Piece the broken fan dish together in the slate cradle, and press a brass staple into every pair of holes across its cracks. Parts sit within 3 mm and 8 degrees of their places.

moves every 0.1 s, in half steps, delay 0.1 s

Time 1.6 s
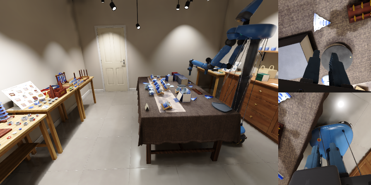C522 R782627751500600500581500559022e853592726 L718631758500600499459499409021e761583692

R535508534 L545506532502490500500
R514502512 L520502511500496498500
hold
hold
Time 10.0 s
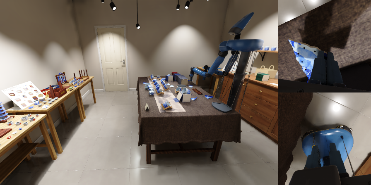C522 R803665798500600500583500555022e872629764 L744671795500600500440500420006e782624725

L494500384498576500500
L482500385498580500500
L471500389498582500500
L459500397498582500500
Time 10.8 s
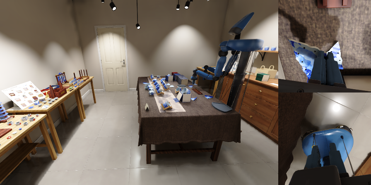C522 R803665797500600500583500555022e872629764 L729670745500600501406500534006e792630700

L409484426498580500500
L402488435498576502500
L399494441498570502500
L409498454500558500500
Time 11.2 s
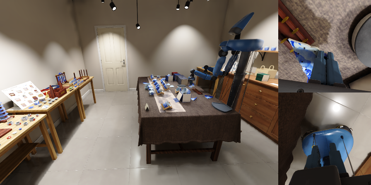C522 R803665797500600500583500555022e872629764 L709667730500600500441500581006e780629703

L427498468500546500500
L457498482500526502500
L485498494
hold
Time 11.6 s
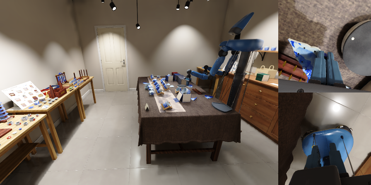C522 R803665797500600500583500555022e872629764 L697667724500600501466500594006e772627703

hold
hold
hold
hold
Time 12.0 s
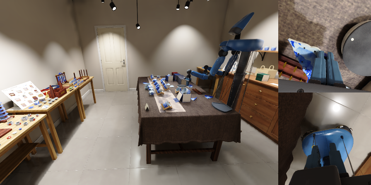C522 R803665797500600500583500555022e872629764 L697667724500600501466499594006e772627703

hold
L500498502
hold
hold
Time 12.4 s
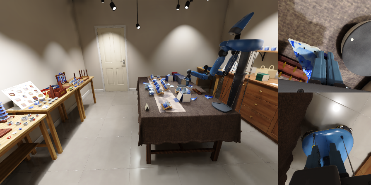C522 R803665797500600500583500555022e872629764 L697667724500600501466499594006e772627703

hold
B500500503
B501500514
B501501531
R500500500 B502502547
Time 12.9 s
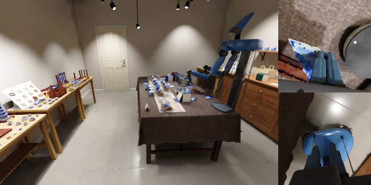C522 R799665795500600500581500559022e870629765 L696667717500600500461500592006e772627700

B502502558
B502502563
B502502564
B502502560
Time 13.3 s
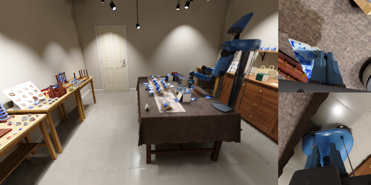C522 R783665783500600500568500573022e858629767 L696667687500600501445499583006e774627685

B502502552
B501502538
B501501521
B501500510
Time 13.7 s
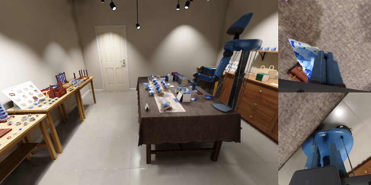C522 R774665775500600500559500581022e851629767 L699667669500600501435499576006e776627676

B502501515
B503502531
B505504547
B507505558
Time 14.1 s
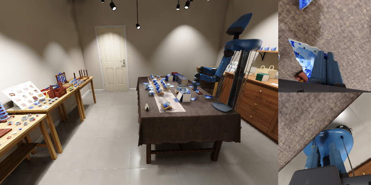C522 R767665768500600500551500586022e843629767 L702667656499600500429500570006e778627669

B508505564
B508505563
B507505557
L502496502 B506503545
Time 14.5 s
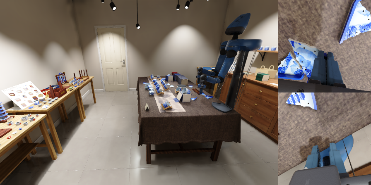C522 R753665750500600500534500594022e829629764 L710667628500600501417499555006e783627656

B503502531
B501501515
B503501511
B507501523
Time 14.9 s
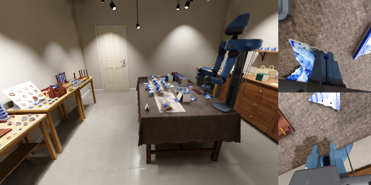C522 R749665744500600500528500596022e824629762 L715667619499600501414499550006e786627652

B512502541
B516503554
B519503561
B518504562
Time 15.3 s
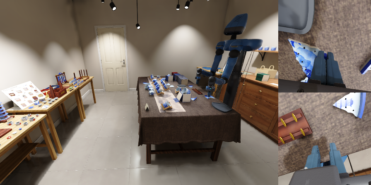C522 R738665729500600500513500599022e809629759 L724667601499600500407499536006e789627644

B516503556
B512502543
B507501526
hold
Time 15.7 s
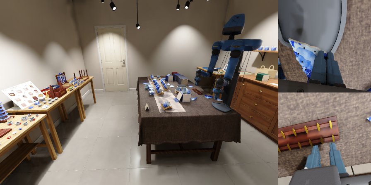C522 R731665715500600500499500600022e797629754 L734667585499600500403499523006e792627637

hold
hold
hold
hold
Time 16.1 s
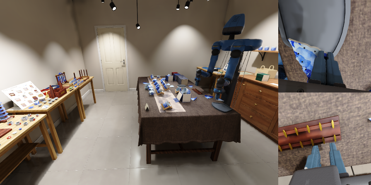C522 R731665715500600500500500600022e797629754 L734667586499600500403499523006e792627637

L479514479
L458528461
L451532454
L454530458
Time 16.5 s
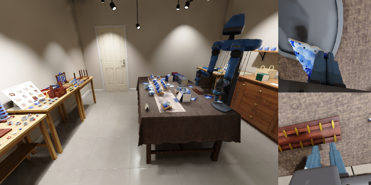C522 R731665715500600500500500600022e797629754 L728671580500600501403500523006e788625634

L472516474
L491502493498500500500
hold
L502498502
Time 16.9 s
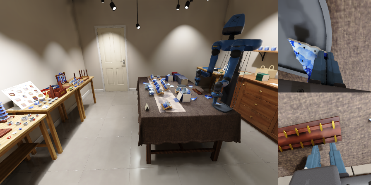C522 R731665715500600500500500600022e797629754 L723674576500600500403500523006e783621629

hold
hold
hold
hold
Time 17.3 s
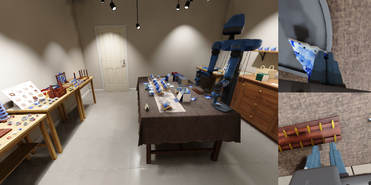C522 R731665715500600500500500600022e797629754 L723674576500600500403500523006e783621629

hold
L502498500
hold
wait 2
L505502503508502497500
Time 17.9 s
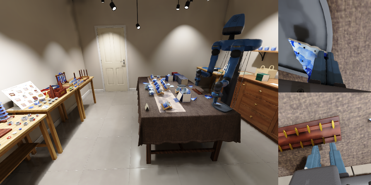C522 R731665715500600500500500600022e797629754 L723674575500600500403500523006e783621629

L507504505514504496500
L505512503
L502520502
L502522502
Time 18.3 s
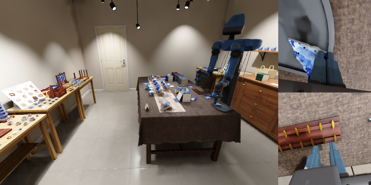C522 R731665715500600500500500600022e797629754 L724677576502600506403500525006e782621627

L500518500
L499510504
L497504506
hold
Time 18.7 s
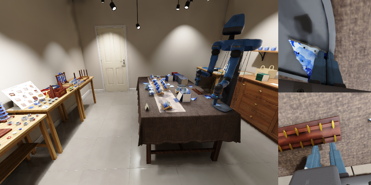C522 R731665715500600500500500600022e797629754 L724680577502600506403500525006e782621627

L498502502
hold
L500502500
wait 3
L500502500500500500512
hold
hold
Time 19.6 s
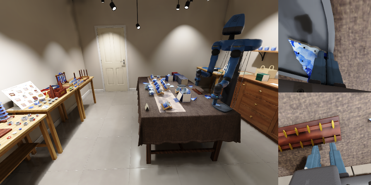C522 R731665715500600500500500600022e797629754 L724680577502600506403500525006e782621627

hold
hold
hold
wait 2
L500486500
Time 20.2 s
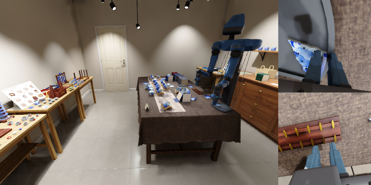C522 R731665715500600500500500600022e797629754 L724680577502600506403500525018e782621627

L500474500
L500464500
L499462504500500500504
L485474522500506500500
